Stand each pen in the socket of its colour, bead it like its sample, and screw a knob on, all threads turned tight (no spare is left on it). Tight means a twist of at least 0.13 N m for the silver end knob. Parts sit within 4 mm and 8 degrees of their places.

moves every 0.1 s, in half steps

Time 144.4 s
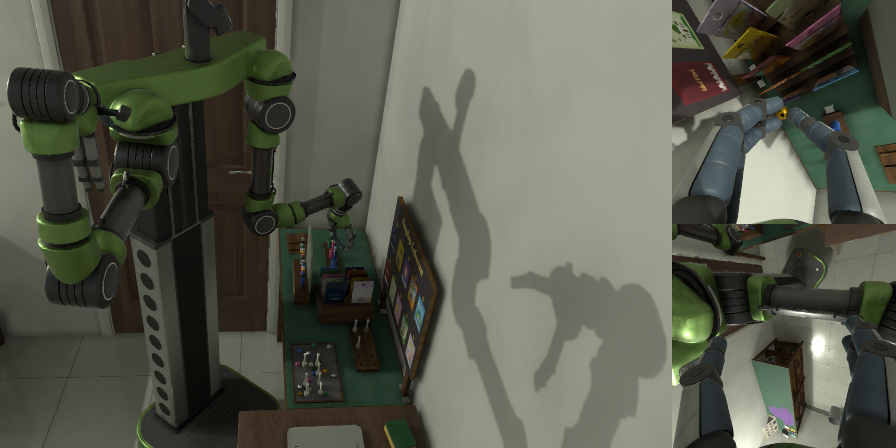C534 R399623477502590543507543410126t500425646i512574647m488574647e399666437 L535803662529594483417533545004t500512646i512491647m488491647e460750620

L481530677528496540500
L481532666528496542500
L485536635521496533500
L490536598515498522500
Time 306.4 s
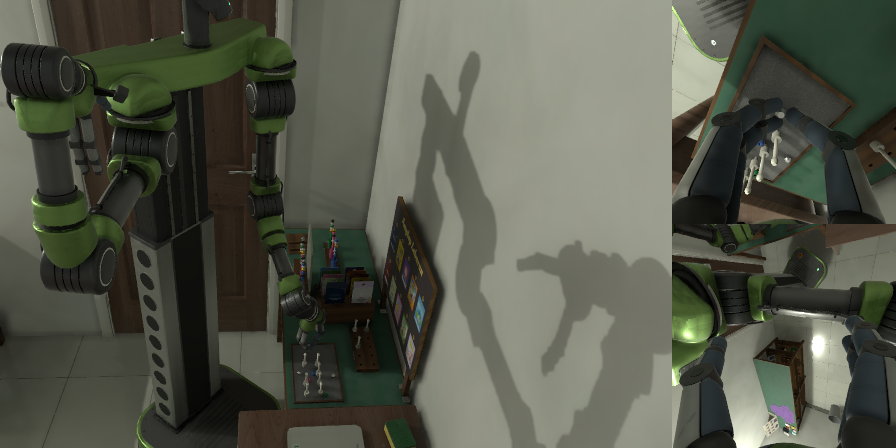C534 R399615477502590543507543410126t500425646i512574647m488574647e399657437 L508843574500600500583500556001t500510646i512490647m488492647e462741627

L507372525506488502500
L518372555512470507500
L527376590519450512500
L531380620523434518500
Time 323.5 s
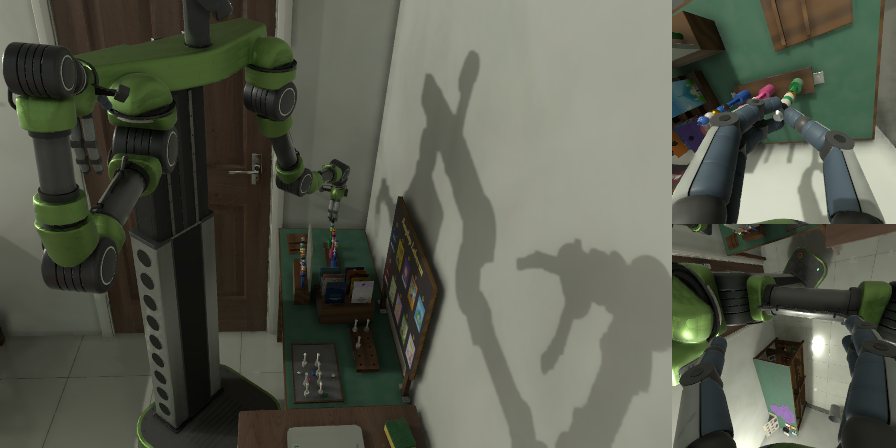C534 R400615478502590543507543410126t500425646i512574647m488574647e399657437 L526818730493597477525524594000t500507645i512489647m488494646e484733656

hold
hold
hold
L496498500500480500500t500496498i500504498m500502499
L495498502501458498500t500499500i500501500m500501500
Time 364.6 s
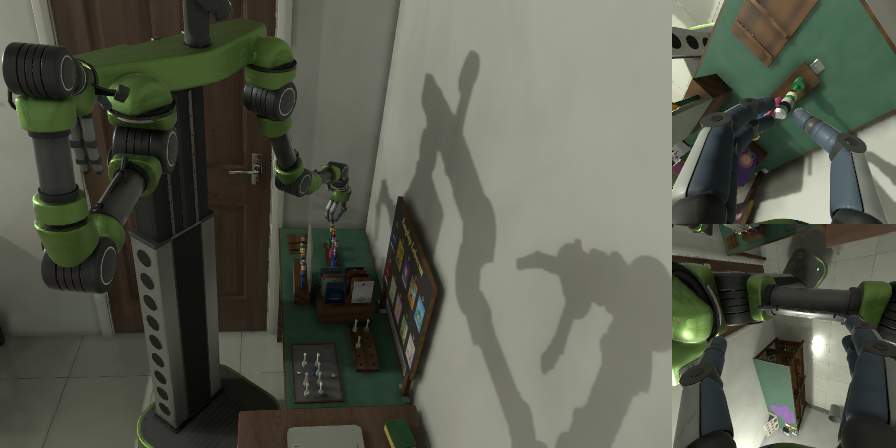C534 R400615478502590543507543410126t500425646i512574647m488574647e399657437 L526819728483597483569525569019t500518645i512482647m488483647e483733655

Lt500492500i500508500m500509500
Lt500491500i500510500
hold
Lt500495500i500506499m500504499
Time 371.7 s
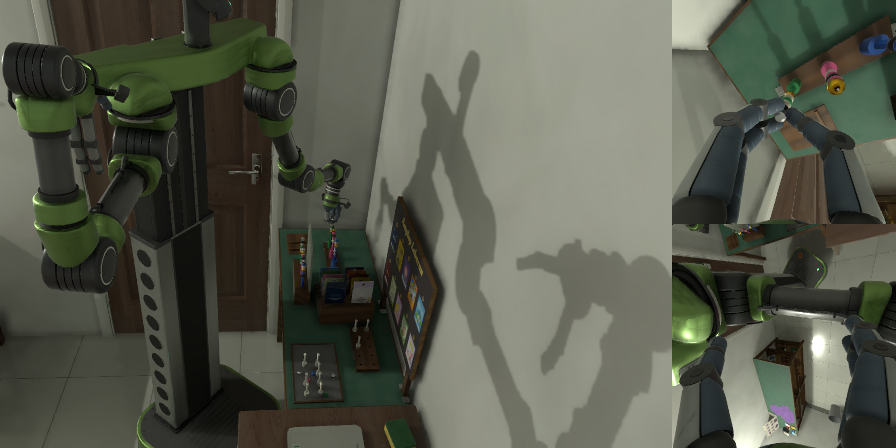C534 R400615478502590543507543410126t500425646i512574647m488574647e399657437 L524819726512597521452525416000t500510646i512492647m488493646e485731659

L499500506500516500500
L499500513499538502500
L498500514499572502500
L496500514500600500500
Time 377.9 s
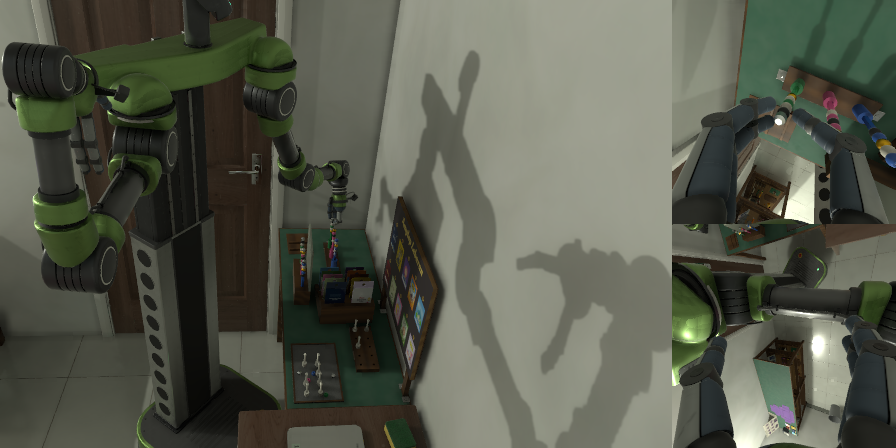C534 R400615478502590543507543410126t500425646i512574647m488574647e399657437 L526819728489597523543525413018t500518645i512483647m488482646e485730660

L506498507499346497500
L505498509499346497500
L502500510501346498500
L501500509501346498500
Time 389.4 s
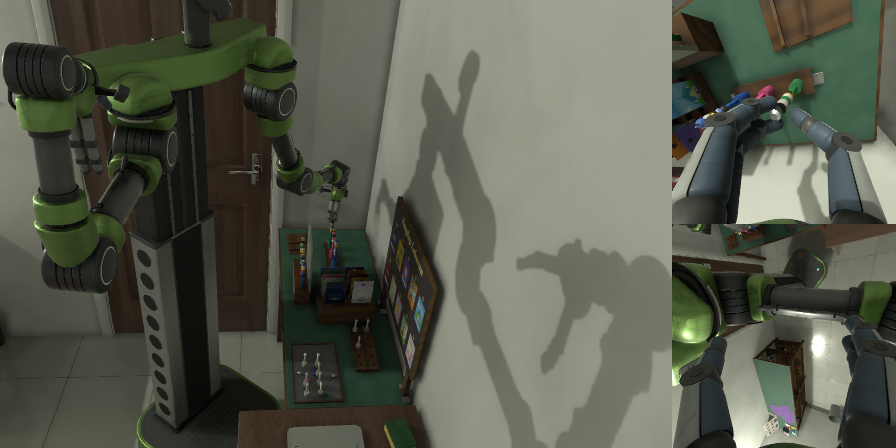C534 R400615478502590543507543410126t500425646i512574647m488574647e399657437 L526819730493597477525524594012t500516646i512482648m488491644e484732657

Lm500484503
Li500499499m500493501
Lt500503500i500499500
Lt500505500i500497500m500498500
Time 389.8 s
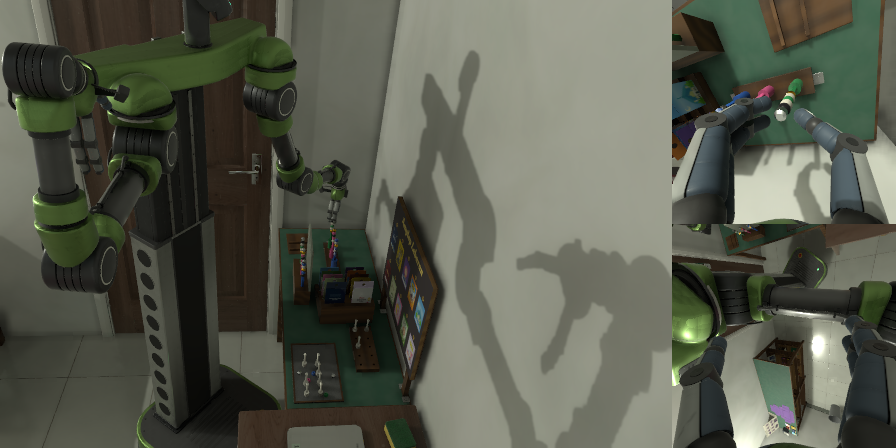C534 R400615478502590543507543410126t500425646i512574647m488574647e399657437 L526819730493597477525524594025t500520646i512478646m488478646e484732657

Lt500505500
Li500498500
hold
hold
L497480501t500497500i500502500m500502500
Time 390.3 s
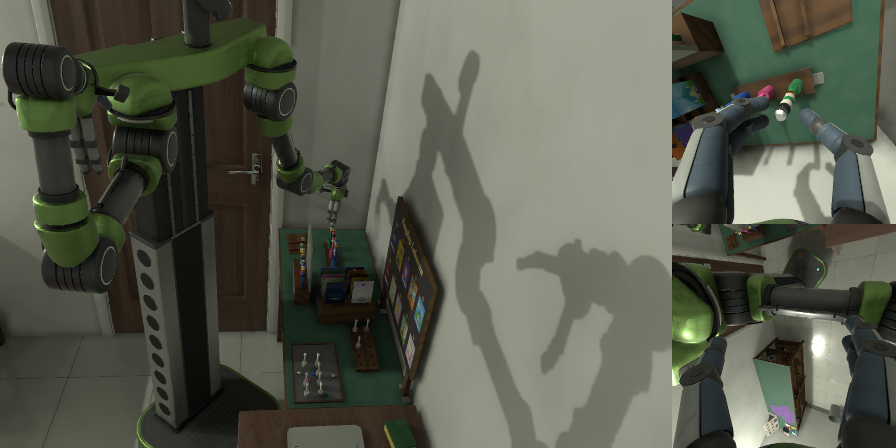C534 R400615478502590543507543410126t500425646i512574647m488574647e399657437 L526819730493597477525524594032t500525646i512476646m488476647e484732657

L498458495t500494500i500510500m500505500
L498440464497504503500
L498434428495510507500t500494500i500504500m500505500
L498444384492516509500t500495500i500503500m500505500
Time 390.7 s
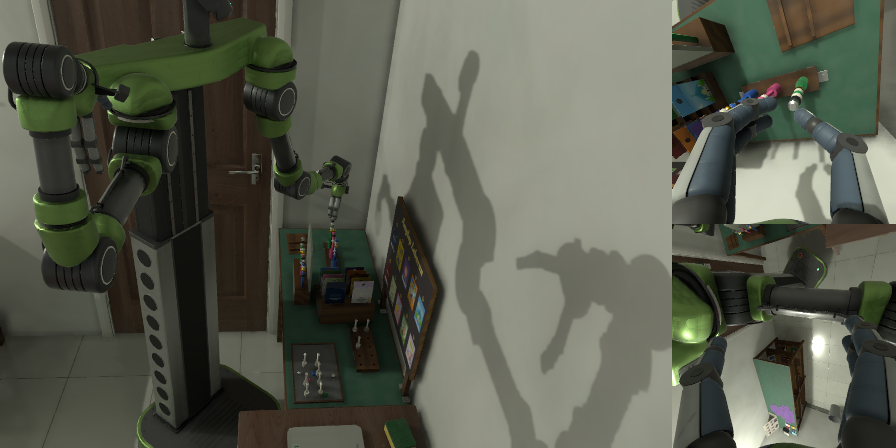C534 R400614478502590543507543410126t500425646i512574647m488574647e399657437 L526812726491597476527525593019t500519646i512484646m488481647e482735651

L500456354491520511500t500499500i500499500m500502500
L499466334490522513500t500493497i500506498m500505498
L498470327490524513500t500499500i500501500m500502500
L496472326493526512500t500494498i500504499m500504499
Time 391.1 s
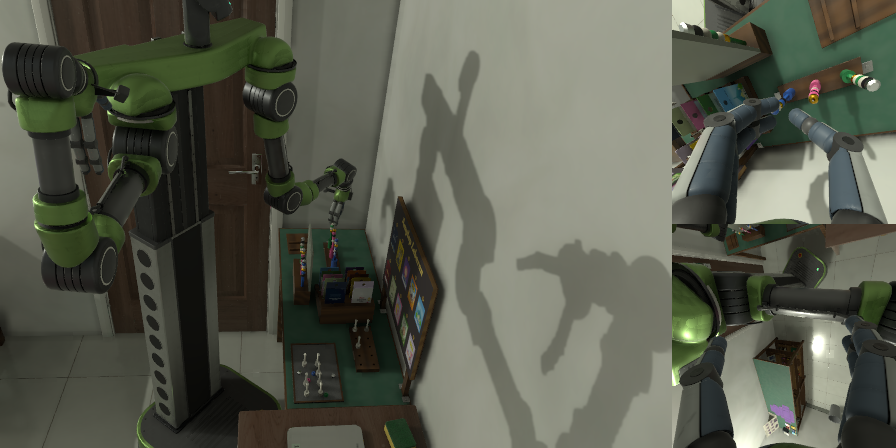C534 R400615478502590543507543410126t500425646i512574647m488574647e399657437 L526805702482595474535531588010t500514644i512487646m488485646e475739635

L494472327493528510500t500490496i500507498m500508498
L492474327493530510500t500502501i500499501m500500501
L490474326494530508500
L485476326497532507500
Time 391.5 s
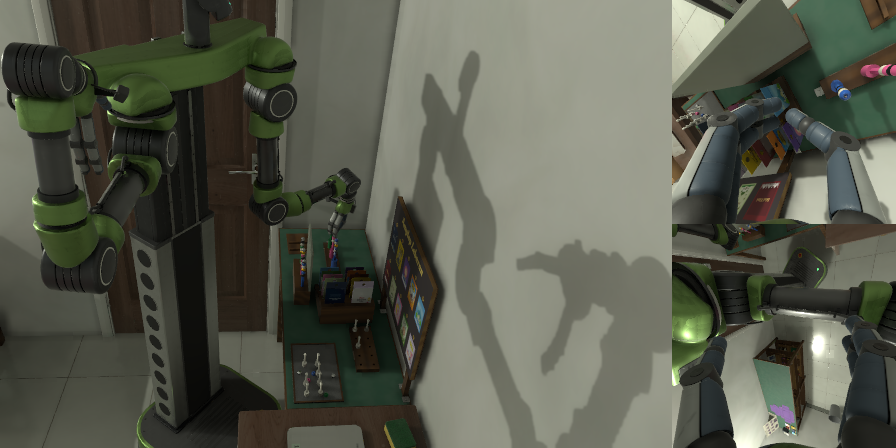C534 R399615478502590543507543410126t500425646i512574647m488574647e399657437 L525801675473593475547535581008t500513645i512488646m488487646e464741622

L482480325498532506500
L479486326499534506500m500499500
L475492326500536504500
L472502327501536503500
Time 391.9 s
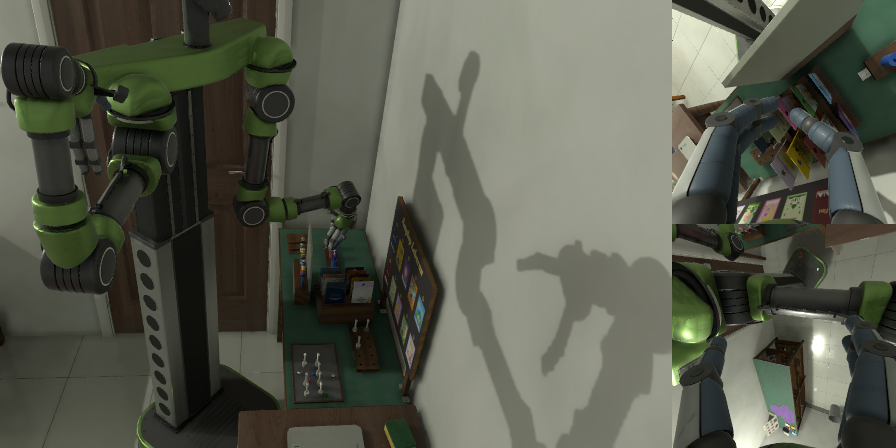C534 R399615477502590543507543410126t500425646i512574647m488574647e399657437 L522798647466592482560536572012t500515646i512486647m488486647e449740617

L472514327503536499500
L473530330503534497500
L474542332505532493500
L475556335507528490500
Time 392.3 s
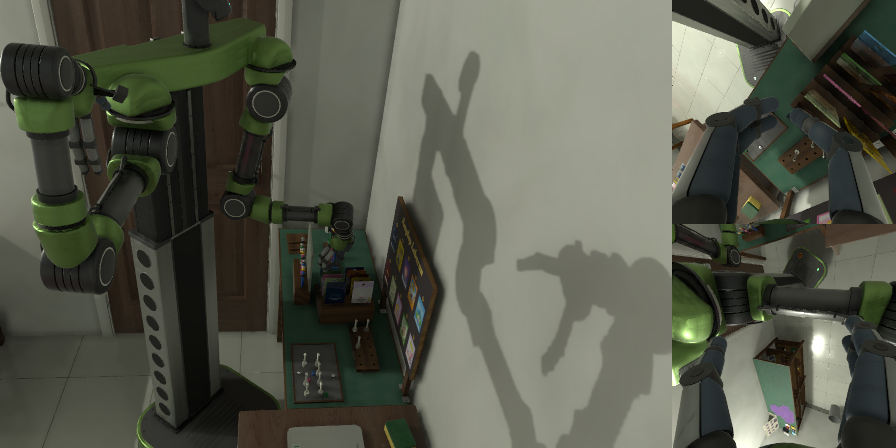C534 R399615477502590543507543410126t500425646i512574647m488574647e399657437 L518801620464593492573534560012t500515646i512486647m488486647e440738625

L476566337506526485500
L475576339506524481500
L475580341505524478500
L472582342502524475500
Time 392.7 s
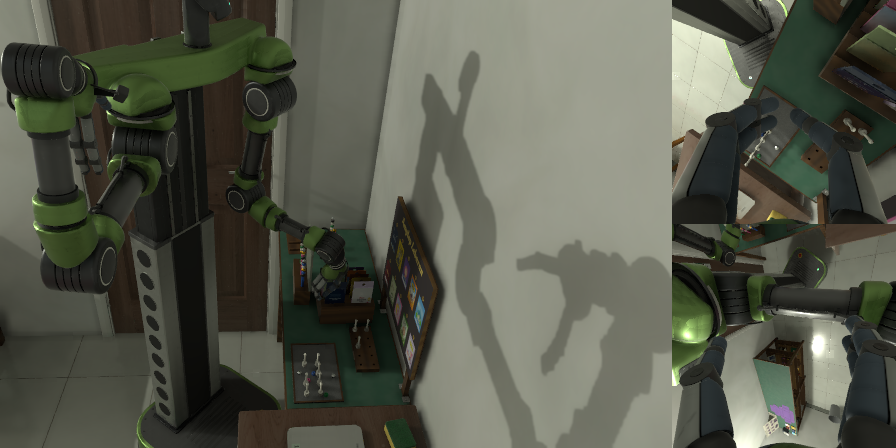C534 R399615477502590543507543410126t500425646i512574647m488574647e399657437 L514811595472596501583524551012t500515646i512486647m488486647e446738635

L466580342498524473500
L457574342496526470500
L450568343495528467500
L440562350493532466500
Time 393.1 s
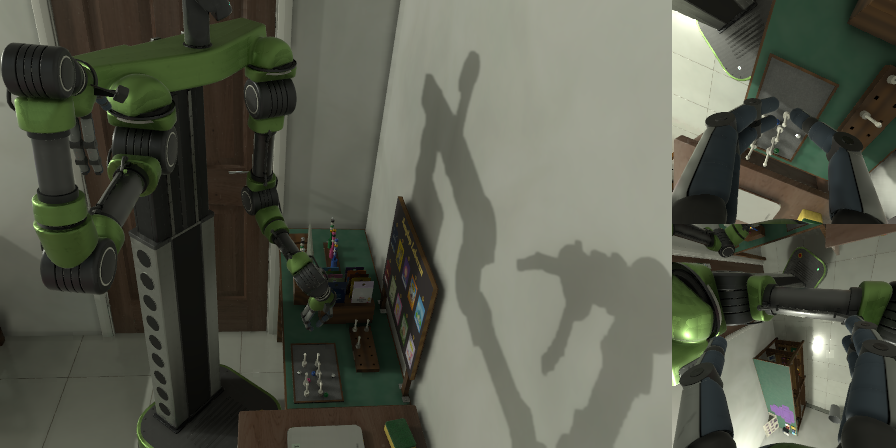C534 R399615477502590543507543410126t500425646i512574647m488574647e399657437 L509823571487599505592510538012t500515646i512486647m488486647e458740632

L437556364492534468500
L449556402492528477500
L466556442493520486500
L484542476
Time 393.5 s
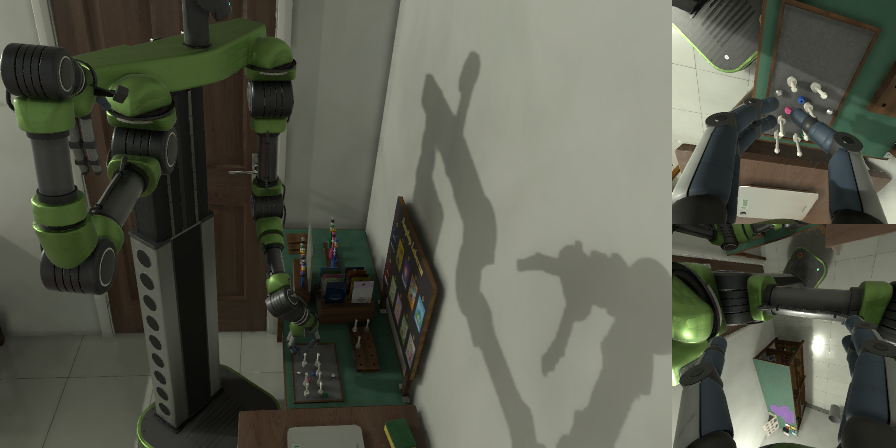C534 R399615477502590543507543410126t500425646i512574647m488574647e399657437 L501832553502600503597497524012t500515646i512486647m488486647e464741624

hold
hold
hold
L499502502
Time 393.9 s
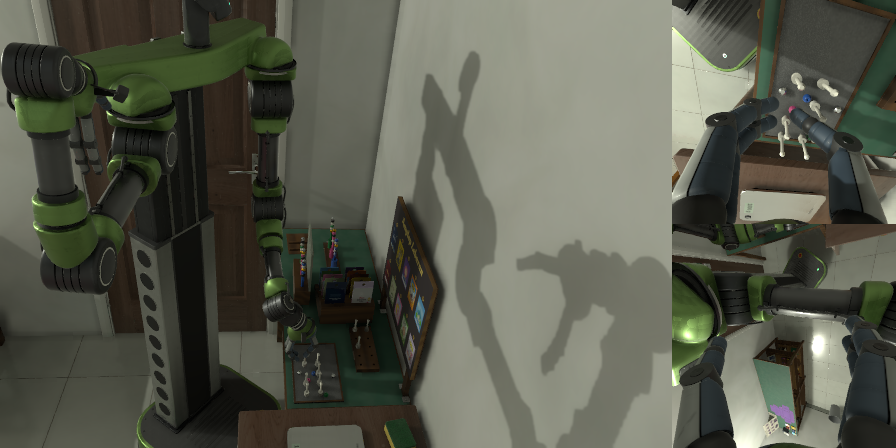C534 R399615478502590543507543410126t500425646i512574647m488574647e399657437 L501835552503600501598497522012t500515646i512486647m488486647e464741622

hold
hold
L501502503497500501500
L505508504494500504500
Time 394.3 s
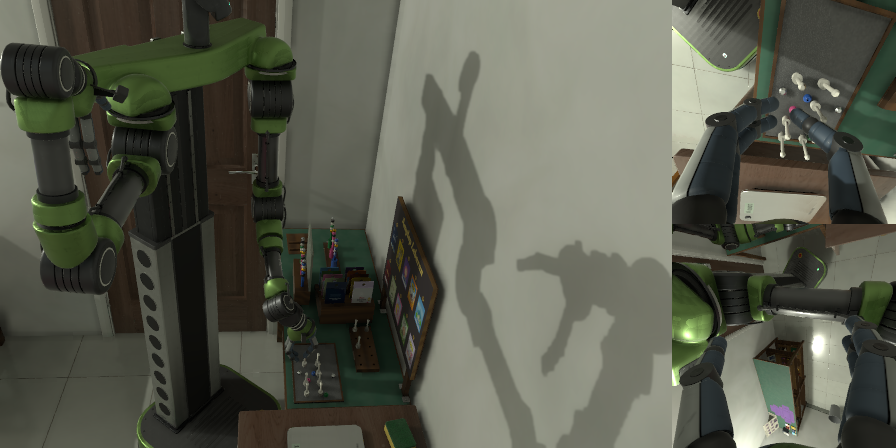C534 R399615477502590543507543410126t500425646i512574647m488574647e399657437 L501836552503600501598497522012t500515646i512486647m488486647e464741622

L507522505493500506500
L505538504494500504500
L503556503495500502500
L501566503
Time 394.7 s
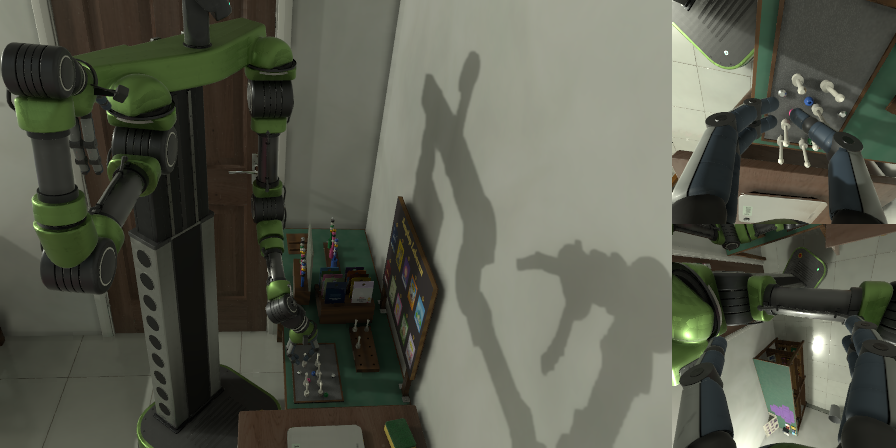C534 R399615478502590543507543410126t500425646i512574647m488574647e399657437 L502841552501600498598500522012t500515646i512486647m488486647e464741621

L501568503
L499562502
L498556504
L498548504
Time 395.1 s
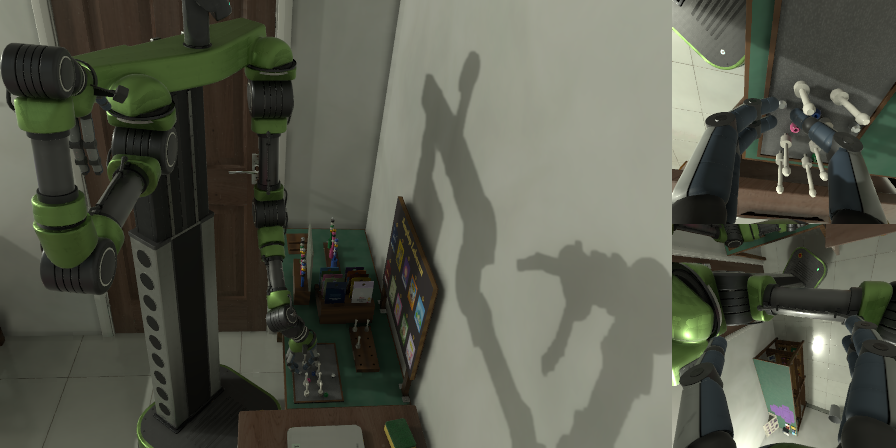C534 R399615477502590543507543410126t500425646i512574647m488574647e399657437 L502851552501600497598500522012t500515646i512486647m488486647e466741614

L499532502
hold
hold
hold
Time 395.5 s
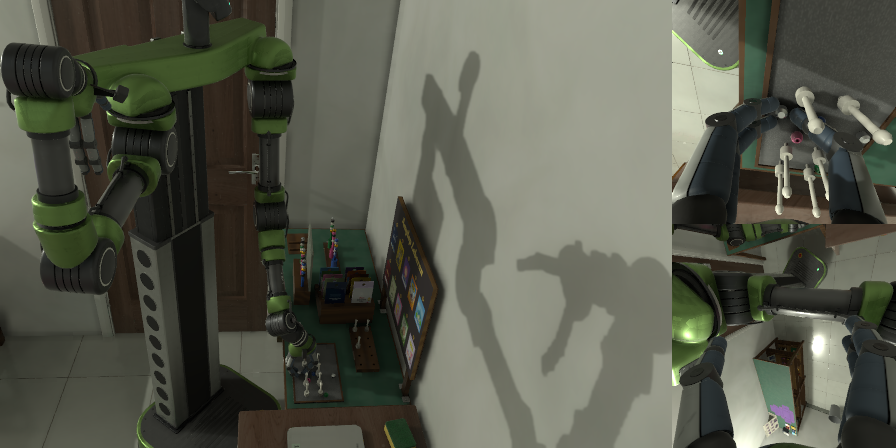C534 R399615477502590543507543410126t500425646i512574647m488574647e399657437 L502855552501600497598500522012t500515646i512486647m488486647e467740610

Li500499500
hold
Lt500496500i500504500m500504500
Lt500495500m500505500
Lt500495500i500505500m500505500
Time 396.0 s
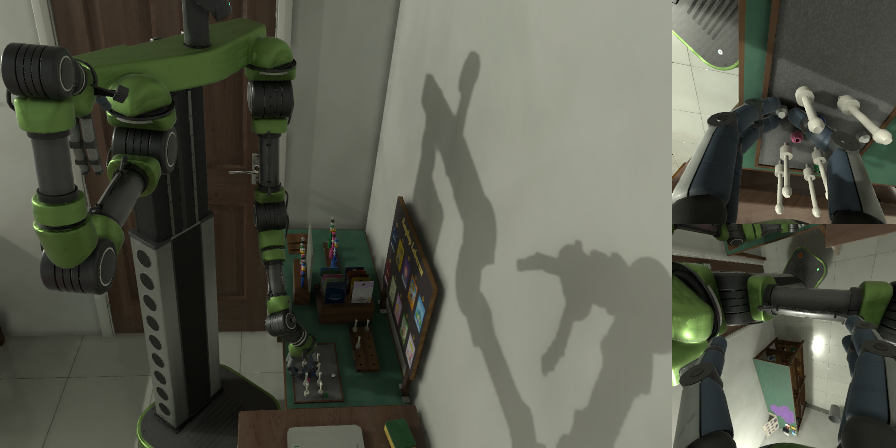C534 R399615477502590543507543410126t500425646i512574647m488574647e399657437 L502855552501600497598500522007t500512646i512488647m488489647e467740610

Lt500494500i500505500m500505500
Lt500497500i500503500m500505500
Lt500498499i500502499m500501499
Lt500496497i500504498m500502498
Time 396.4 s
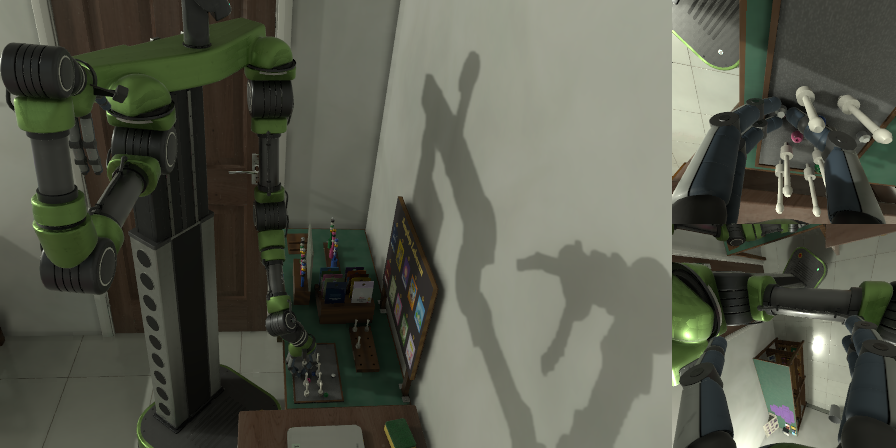C534 R399615477502590543507543410126t500425646i512574647m488574647e399657437 L502855552501600497598500522004t500511646i512488647m488492647e467740610

Lt500496498
L500498504t500496499
L500482504m500503499
L500458504
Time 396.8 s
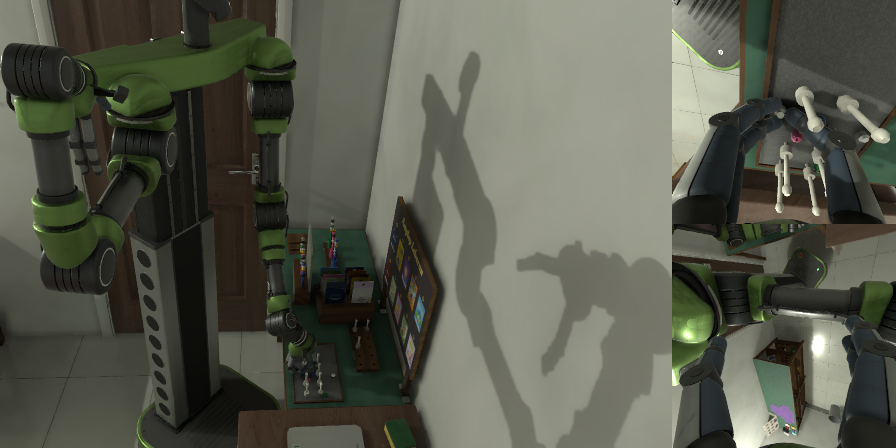C534 R399615477502590543507543410126t500425646i512574647m488574647e399657437 L502854552501600497598500522002t500510646i512489647m488492646e467740611

L499426502
L499402502
L501386509501498503500
L505380519505492504500
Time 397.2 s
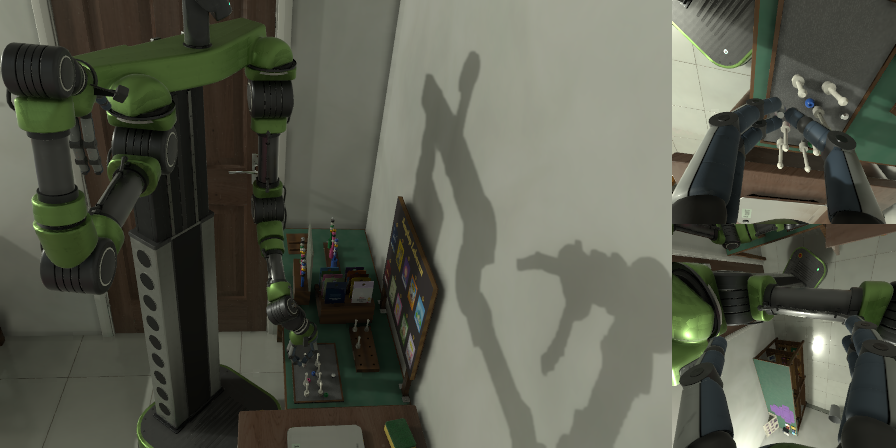C534 R399615478502590543507543410126t500425646i512574647m488574647e399657437 L502839552500600497598500522002t500510646i512489647m488492646e464741621

L519386556510478511500
L532396592518462519500
L543406627521450522500
L547414644523444523500
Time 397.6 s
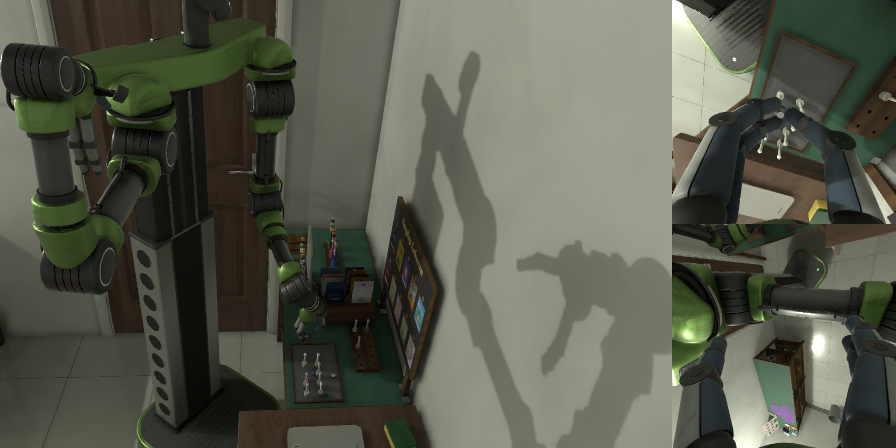C534 R399615477502590543507543410126t500425646i512574647m488574647e399657437 L507823566491600505591506541002t500510646i512489647m488492646e461741630

L545420654523440518500
L542424660522440514500
L538430664523438508500
L535434667522436505500
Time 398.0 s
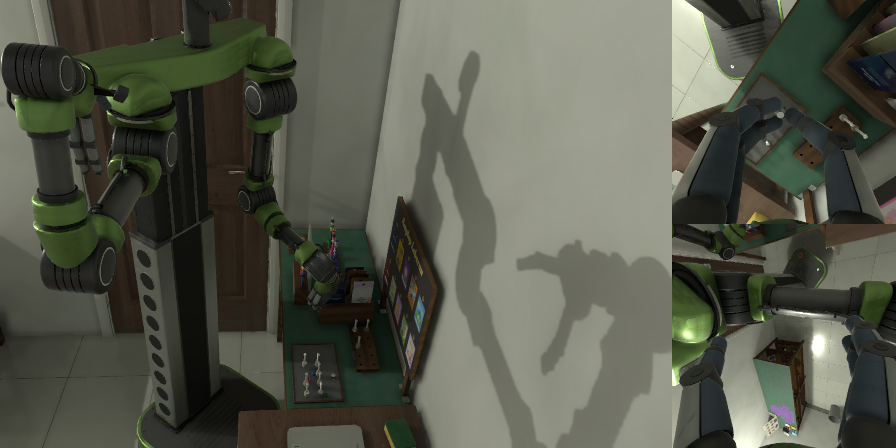C534 R399615478502590543507543410126t500425646i512574647m488574647e399657437 L513811590481598511573506568002t500510646i512489647m488492646e454740634

L530440669520432500500
L526444672518428499500
L521452674517426496500
L516460675516422494500
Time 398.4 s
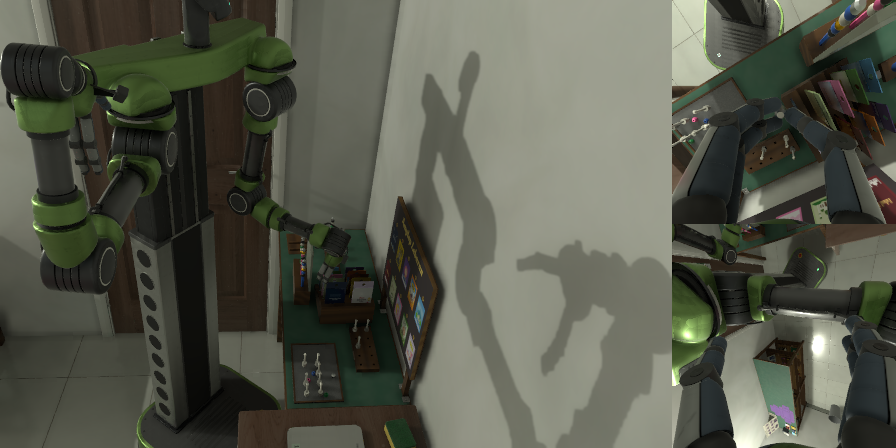C534 R399615477502590543507543410126t500425646i512574647m488574647e399657437 L518802616477597511542500591002t500510646i512489647m488492646e446739632

L513472673514422493500
L512482670513420490500
L514496671509420489500
L515506672508420486500t500496498i500504499m500502500
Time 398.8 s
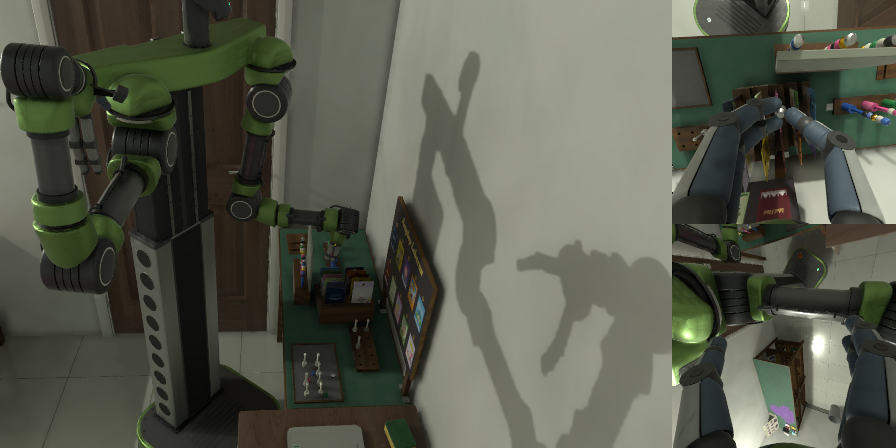C534 R399615477502590543507543410126t500425646i512574647m488574647e399657437 L520800642478597506500494600002t500510646i512489647m488492646e446739624

L518516675506422485500
L522524677505422483500
L525528680506424481500
L526530683507426479500
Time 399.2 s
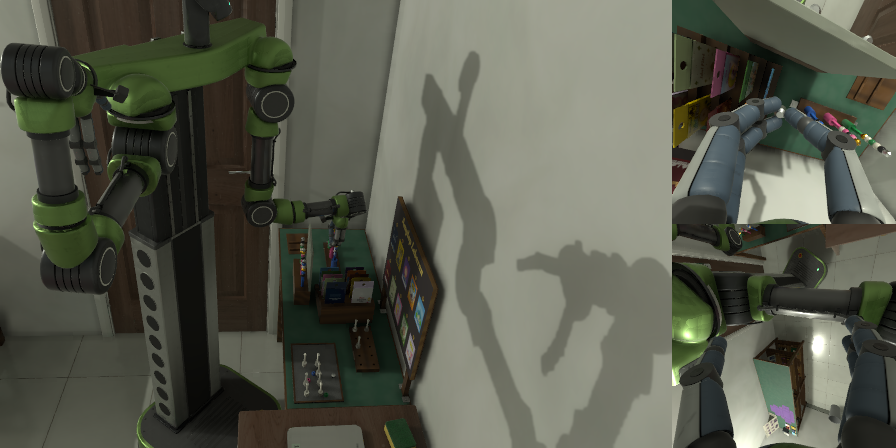C534 R399615477502590543507543410126t500425646i512574647m488574647e399657437 L524803668486599500459494591002t500509645i512489647m488491647e458741620

L523528684507430479500
L521526683507432479500
L517524677509436480500
L515524668508442482500
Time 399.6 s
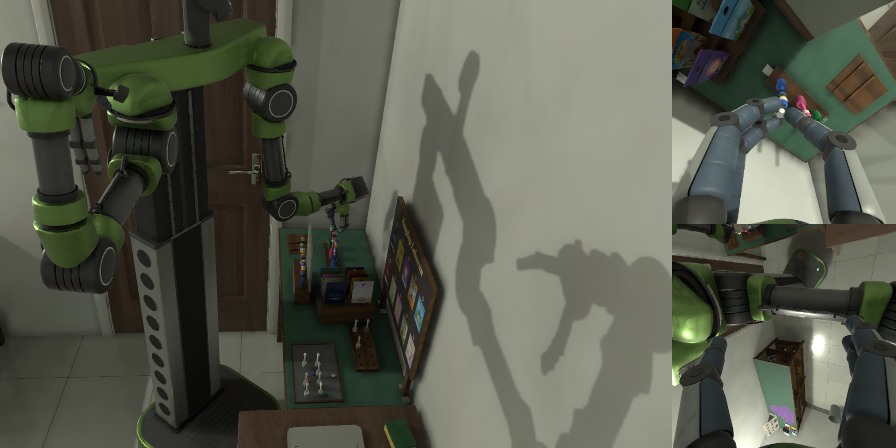C534 R399615478502590543507543410126t500425646i512574647m488574647e399657437 L528807696497600500429498570002t500509645i512489647m488491647e473740629

L511528636507458488500
L508530599506474492500
L504524556
L502514527
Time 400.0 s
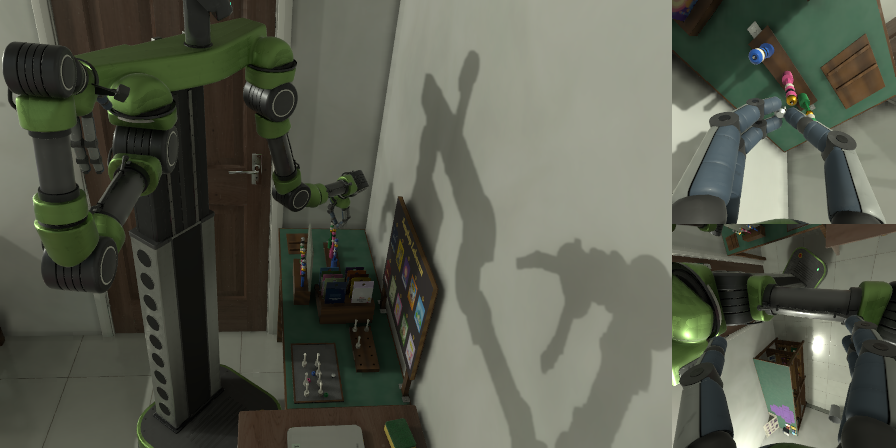C534 R400614478502590543507543410126t500425646i512574647m488574647e399657437 L529812711502600502419500559002t500509645i512489647m488491647e482737640

hold
hold
hold
hold
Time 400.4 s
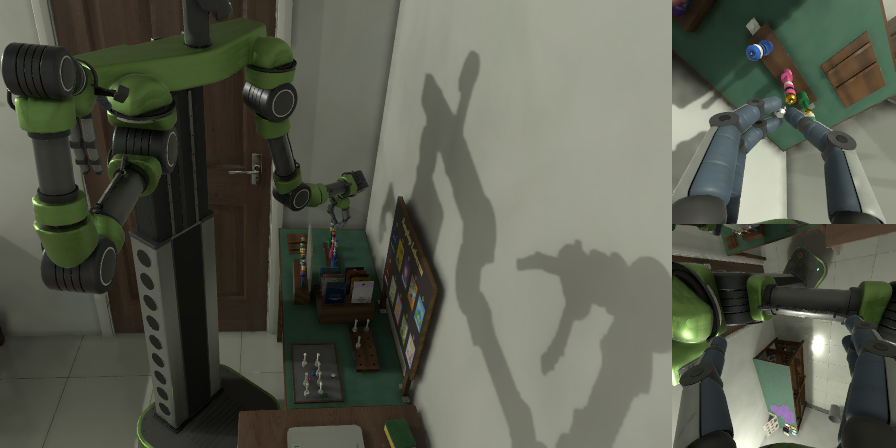C534 R399615478502590543507543410126t500425646i512574647m488574647e399657437 L529812711502600502419500559002t500509645i512489647m488491647e483737641

L486506507495498496500
L476512511492498492500
L474516510
L482516507495500496500
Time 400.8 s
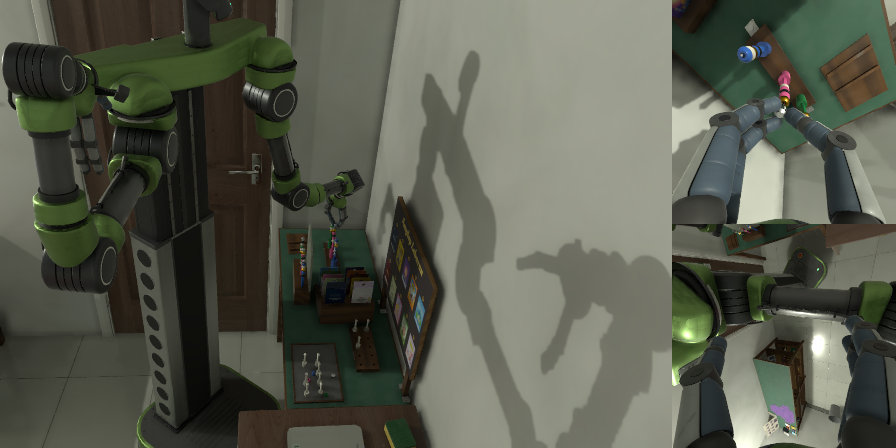C534 R399615478502590543507543410126t500425646i512574647m488574647e399657437 L526814713505600499418504558002t500509645i512489647m488491647e482737641

L492514503
L497512501
L499510502
L499510502
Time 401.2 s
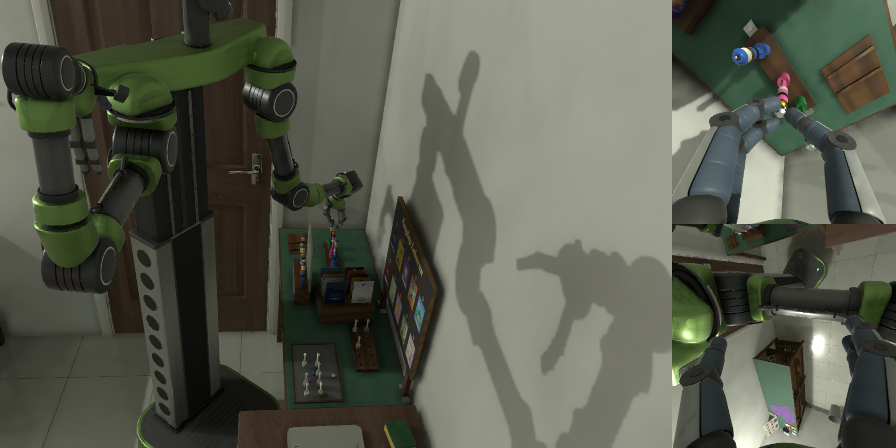C534 R400615478502590543507543410126t500425646i512574647m488574647e399657437 L526816713505600499419505558002t500509645i512489647m488491647e481737642

L499508502
L499506502
hold
L499502502500502500500t500498499i500505498m500503498
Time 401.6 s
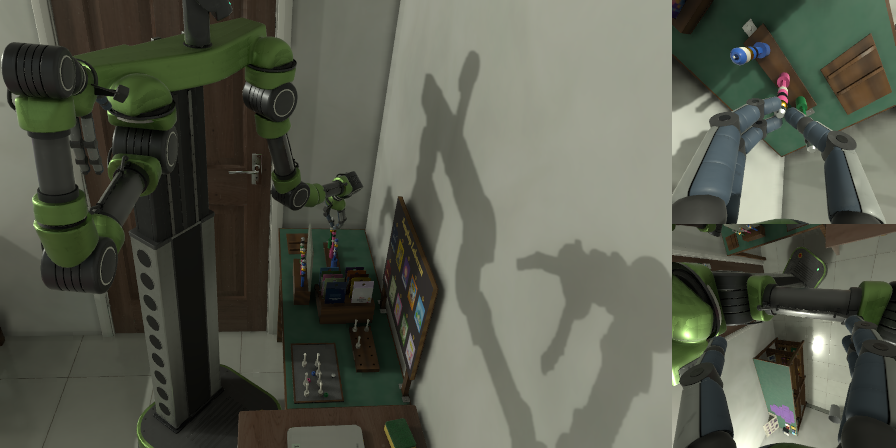C534 R399615478502590543507543410126t500425646i512574647m488574647e399657437 L526817713505600499419505558002t500509645i512489647m488492647e482737642

L499502502500510500500
L499502502500520500500
L499502502500536500500
L500502504500552500500
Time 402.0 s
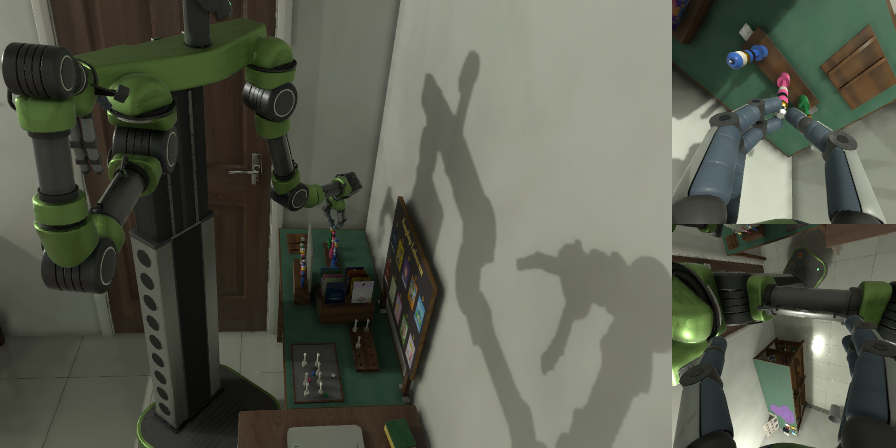C534 R399615478502590543507543410126t500425646i512574647m488574647e399657437 L526817713505600498426505567002t500510645i512489646m488493646e481738641

L500502504500562500500
L500502504500568500500
L501502503500570500500t500497499i500504499m500501500
L501502503500570500500
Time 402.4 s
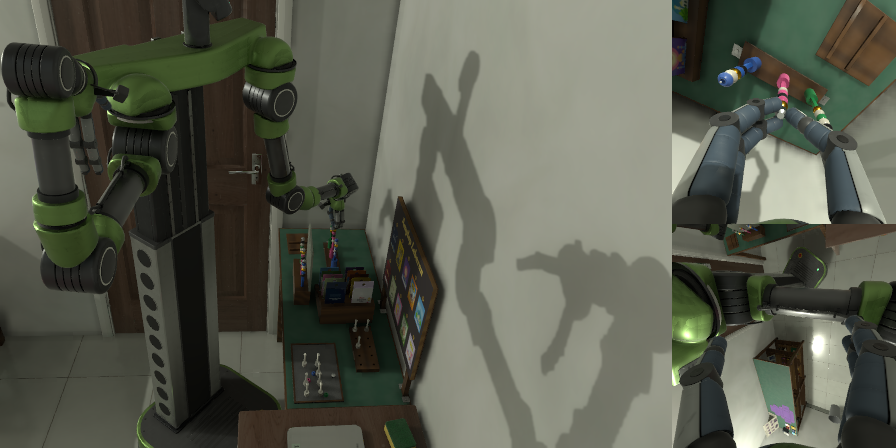C534 R399615478502590543507543410126t500425646i512574647m488574647e399657437 L526817713504600496455505589002t500510645i512489646m488492646e478739638

L501502503500570500500
L503502503501570498500
L503502503501570498500
L503500503501570498500
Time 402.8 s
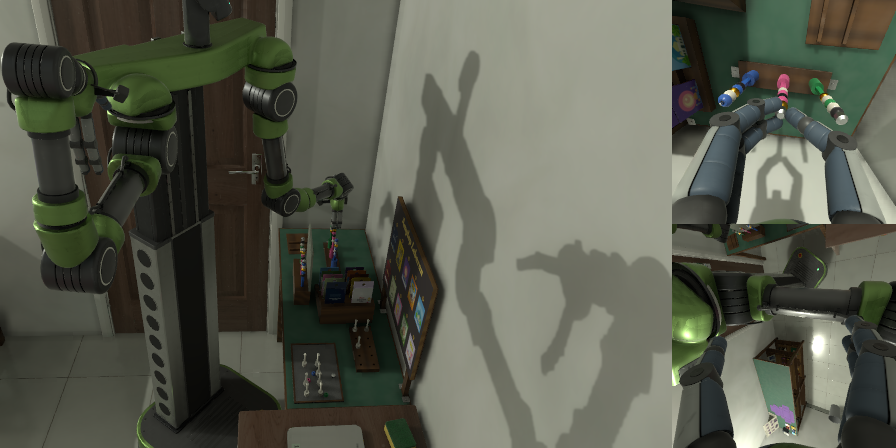C534 R399615478502590543507543410126t500425646i512574647m488574647e399657437 L527817713502600495492505600002t500510645i512489647m488492646e474740635

L503502503501570498500
L501502503502568501500
L503502503502558501500
L501502503500544500500
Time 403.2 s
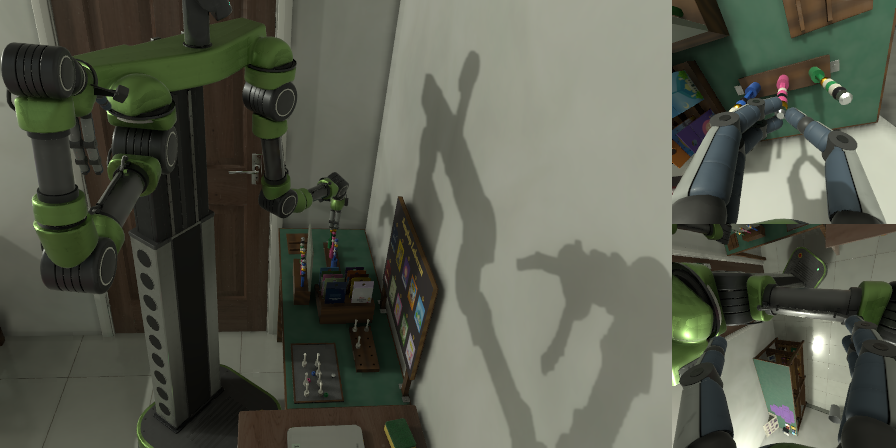C534 R399615477502590543507543410126t500425646i512574647m488574647e399657437 L527817713500600495527505596002t500510645i512489647m488492646e472740633

L501502503500528500500
hold
hold
hold
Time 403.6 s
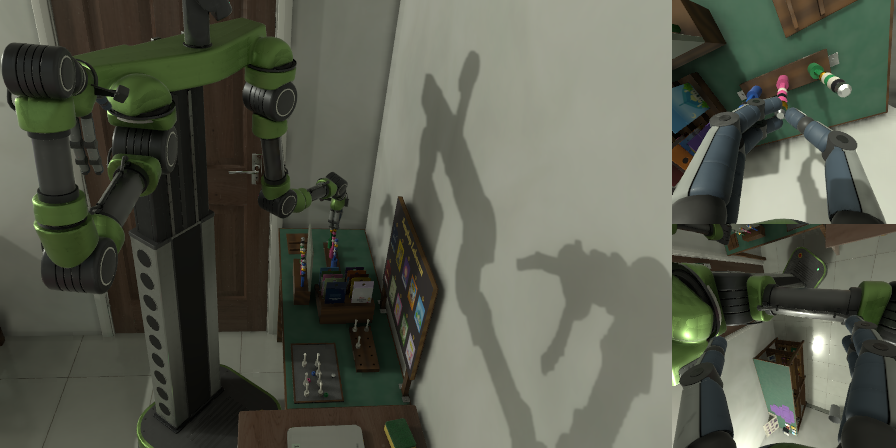C534 R399615477502590543507543410126t500425646i512574647m488574647e399657437 L528817713500600495535505593002t500510645i512489647m488492646e472740633

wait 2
Lt500498500i500502499m500501500
Lt500499500i500501500m500501500
Lt500502500i500498500m500498500
Lt500503500i500497500m500497500
Lt500504500i500496500m500495500
Lt500506500i500494500m500493500
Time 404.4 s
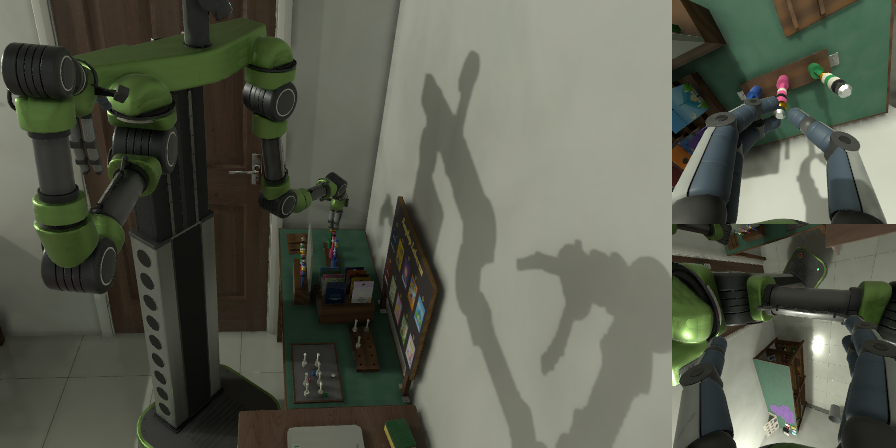C534 R399615478502590543507543410126t500425646i512574647m488574647e399657437 L528817713500600495535505593009t500513646i512486647m488489646e472740633

Lm500493500
hold
Li500501500m500498501
Li500501500
L497500501494490499500
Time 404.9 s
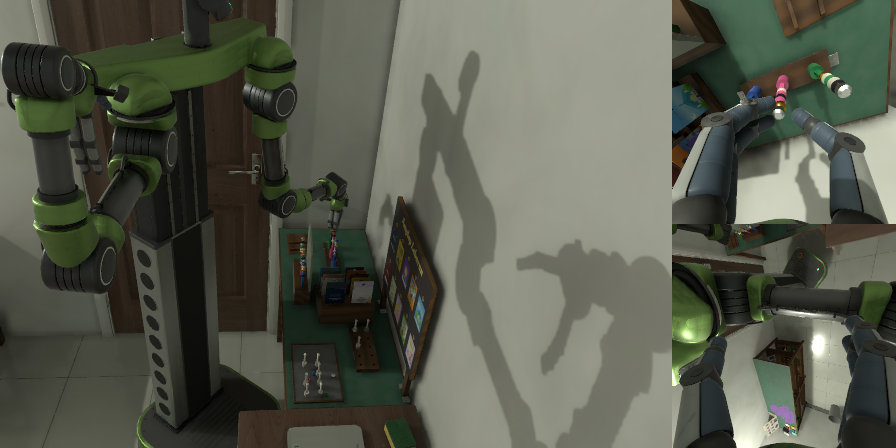C534 R399615478502590543507543410126t500425646i512574647m488574647e399657437 L528817713500600495535505593017t500517645i512483647m488483647e472740633

L497502501484472502500m500501500
L495504502472440503500
L493506501467404505500
L491506501470374504500
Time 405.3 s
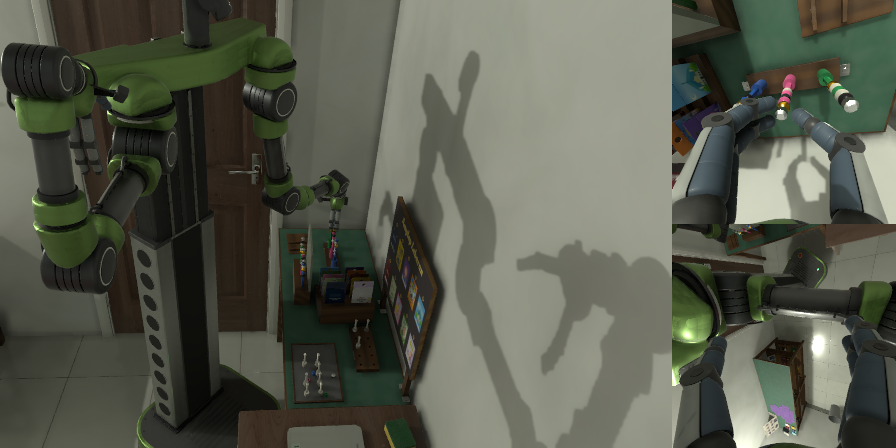C534 R399615477502590543507543410126t500425646i512574647m488574647e399657437 L527817713502599483511516598017t500517645i512483647m488483647e475739637

L491504501480356502500
L491500501491350501500
L490498498497346501500
L491498496499346502500
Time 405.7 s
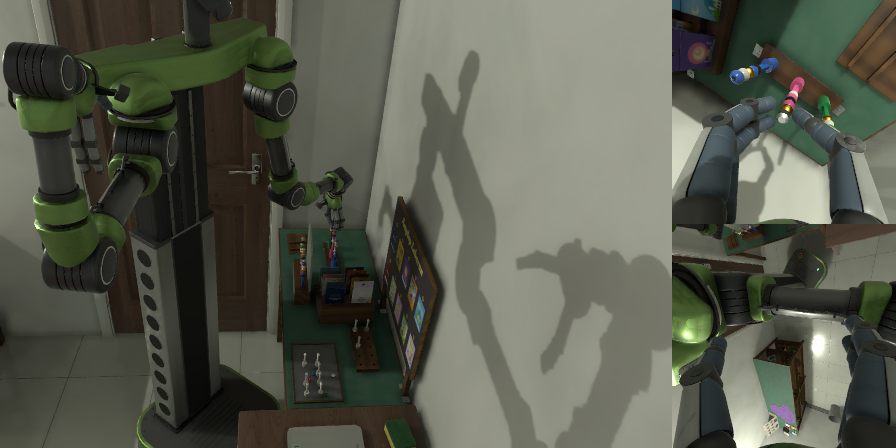C534 R400614478502590543507543410126t500425646i512574647m488574647e399657437 L526818712516597481439525575017t500517645i512483647m488483647e479738642

L492500494499346502500
L493500495499346502500
L496500494499346502500
L498500495499346502500
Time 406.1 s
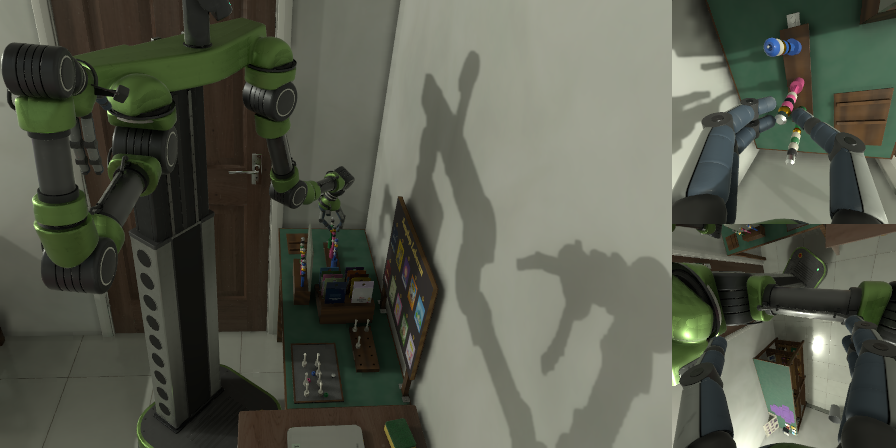C534 R399615478502590543507543410126t500425646i512574647m488574647e399657437 L526818711525597499403525504017t500517645i512483647m488483647e480737644

L501500494499346502500
L501500492499348502500
L503500493499348502500
L504500495498348499500
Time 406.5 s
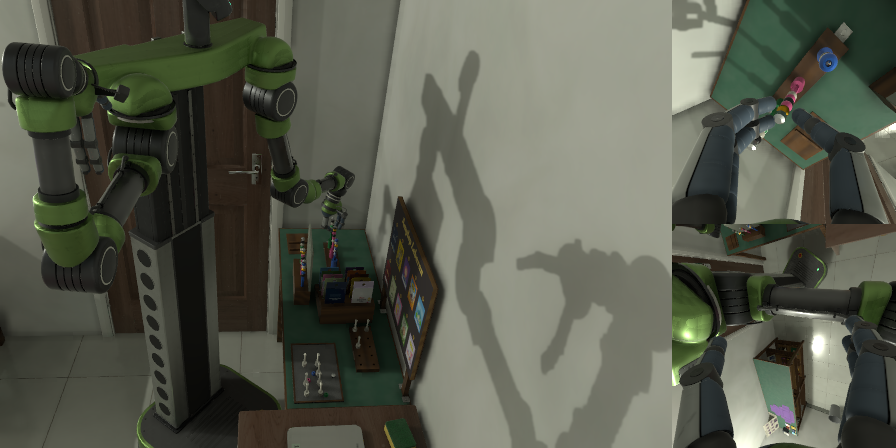C534 R400615478502590543507543410126t500425646i512574647m488574647e399657437 L526818710517597518432525431017t500517645i512483647m488484647e480737645

L506500496498346499500
L507500499498346499500
L506500501498346499500
L507500503498346499500
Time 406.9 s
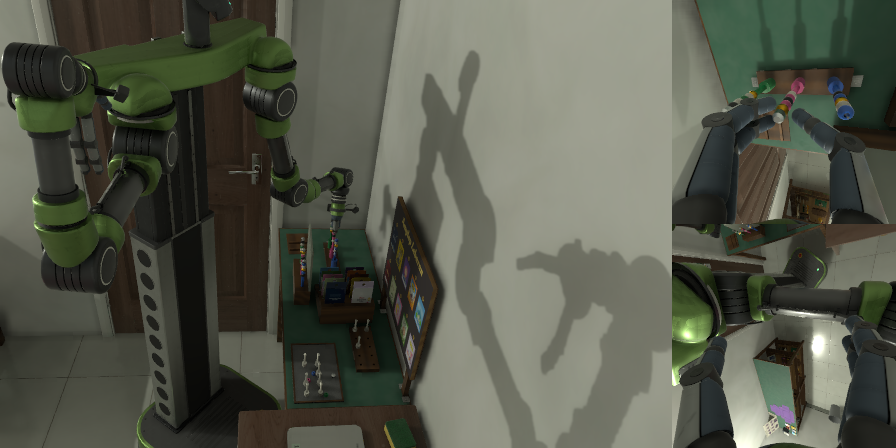C534 R399615478502590543507543410126t500425646i512574647m488574647e399657437 L527818710498597525505525403017t500517645i512483647m488484647e480737645

L507500503498346499500
L507500505498346499500
L505500504499346497500
L503500508499346497500
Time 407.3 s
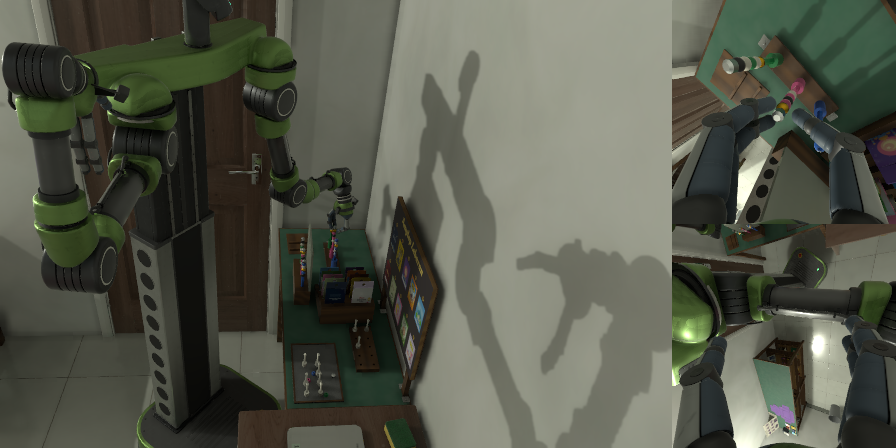C534 R400615478502590543507543410126t500425646i512574647m488574647e399657437 L528818711480597515575525439017t500517645i512483647m488484647e479737645

L501500507501346498500
L500498511501346498500
L500498511501346498500
L501500509501362498500
